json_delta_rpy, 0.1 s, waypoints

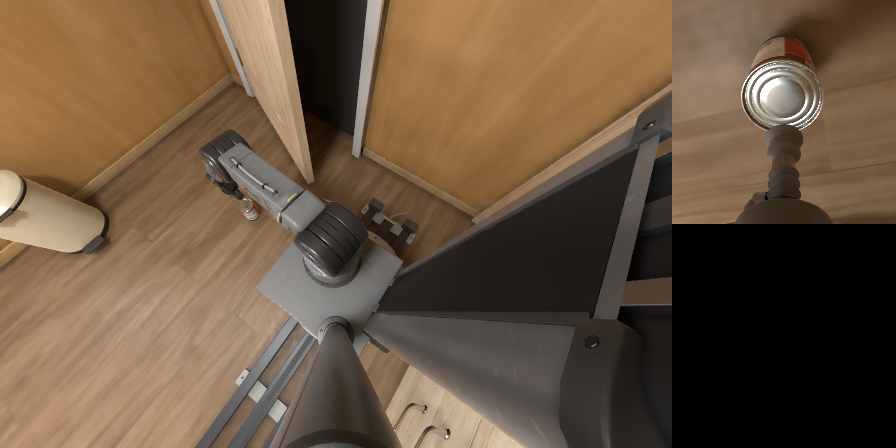R 610 -30 166, 0 0 -100, 0 -100 0, 40. Base. Camera -28 106 1090, 21 -30 -93, -81 -58 0

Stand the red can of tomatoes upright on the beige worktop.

{"arm": {"position": {"x": -0.9, "y": 1.4, "z": -47.2}, "rotation": {"roll": 0.0, "pitch": -0.1, "yaw": 0.0}, "grip": 0.00}}
